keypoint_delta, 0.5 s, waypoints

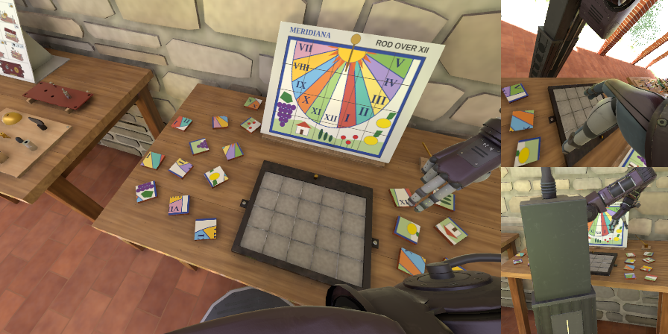R 344 373 192, 5 100 -5, -93 2 -37, 81, tips 13 -11 103, 20 89 104, 5 90 105, -9 34 56, -18 32 50. Base. Camera 1433, 0 83 56, 100 0 0

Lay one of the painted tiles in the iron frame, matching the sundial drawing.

R527494476490503508488499515t500500500i500500500m500500500r500500501l501500500 B500500500
